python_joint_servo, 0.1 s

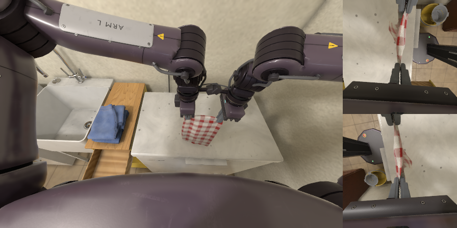R joints 133 54 -120 131 -76 22 80, 370 -199 1142, 0 5 -100, 99 -11 -1, 3. L joints 119 8 -104 105 -66 25 94, 384 -69 1143, -1 -11 -99, -99 11 0, 3. Torso joints 844. Base. Head 0 56. Camera 127 -2 1543, 56 0 -83, 0 -100 0
right.servo_j([2.320, 0.946, -2.102, 2.285, -1.321, 0.391, 1.389])
right.gripper.move(0.003)
left.servo_j([2.077, 0.133, -1.808, 1.832, -1.157, 0.433, 1.646])
left.gripper.move(0.003)
torso.move(0.844)
base.move(0.000, 0.000, 0.000)
head.move(0.000, 0.978)

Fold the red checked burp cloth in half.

right.servo_j([2.312, 0.915, -2.089, 2.257, -1.312, 0.392, 1.390])
right.gripper.move(0.004)
left.servo_j([2.086, 0.148, -1.816, 1.825, -1.163, 0.433, 1.624])
left.gripper.move(0.004)
